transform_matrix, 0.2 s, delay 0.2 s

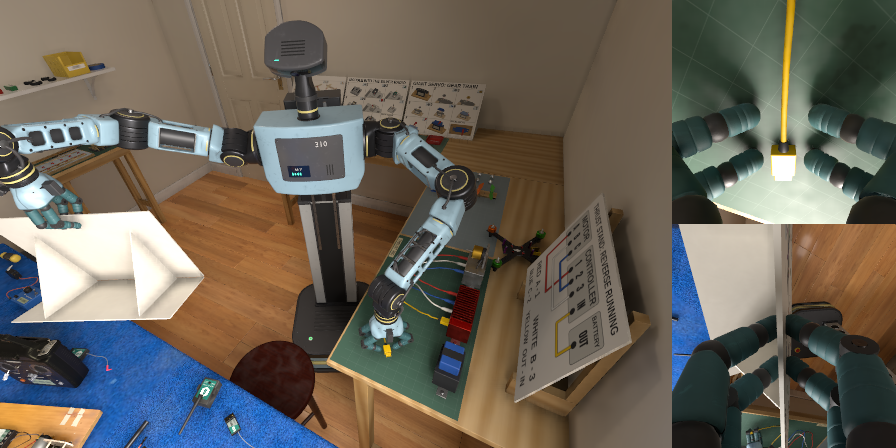R 405 -550 391, -17 0 -99, -99 0 17, 0, tips 18 -6 130, 19 6 130, -19 6 130, -19 -6 130. L 496 189 -7, 0 0 -100, -12 99 0, 28, tips 19 22 109, 19 -22 109, -19 -22 109, -19 22 109. Base. Camera 970 130 800, -78 -7 -62, -3 100 -8
right matrix: -0.003 -0.985 -0.171 0.405 -1.000 0.004 -0.002 -0.550 0.003 0.171 -0.985 0.391; gripper: 0.000; thumb: 0.018 -0.006 0.130; index: 0.019 0.006 0.130; middle: -0.019 0.006 0.130; ring: -0.019 -0.006 0.130
left matrix: -0.992 -0.125 0.000 0.496 -0.125 0.992 0.000 0.189 0.000 0.000 -1.000 -0.007; gripper: 0.028; thumb: 0.019 0.022 0.109; index: 0.019 -0.022 0.109; middle: -0.019 -0.022 0.109; ring: -0.019 0.022 0.109
base: 0.000 0.000 0.000

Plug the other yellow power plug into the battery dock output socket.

right matrix: -0.003 -0.985 -0.171 0.405 -1.000 0.004 -0.004 -0.550 0.004 0.171 -0.985 0.392; thumb: 0.018 0.022 0.111; index: 0.019 -0.034 0.094; middle: -0.019 -0.034 0.093; ring: -0.019 0.035 0.088
left matrix: -0.992 -0.126 -0.001 0.496 -0.126 0.992 0.000 0.190 0.001 0.001 -1.000 -0.010; gripper: 0.014; thumb: 0.019 0.014 0.109; index: 0.019 -0.014 0.109; middle: -0.019 -0.015 0.109; ring: -0.019 0.015 0.109
